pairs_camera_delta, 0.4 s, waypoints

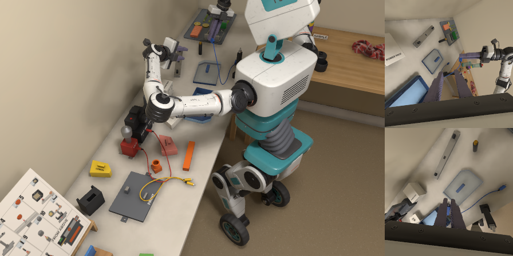R 100 -479 1702, -30 73 61, 89 -1 45, 10. L -44 -350 1501, 45 -21 87, 38 -84 -39, 33. Base. Camera 1928, 0 -69 -72

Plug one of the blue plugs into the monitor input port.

R: position x=-78 y=+58 z=-72 rotation rx=-3.7 ry=-14.8 rz=-5.5 grip=-10 | L: position x=+3 y=-2 z=+6 | base forward=+0 left=+0 turn_left=+0.0
